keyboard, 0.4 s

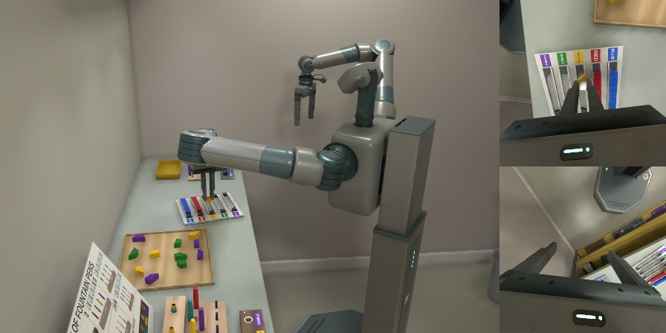R 259 583 2022, 0 100 0, -56 0 -83, 128. L -169 810 1654, 0 100 0, -93 0 -36, 19. Base. Camera 886, 0 38 93, 100 0 0

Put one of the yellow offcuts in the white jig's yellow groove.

L> d1 f7 w2 e1 x19
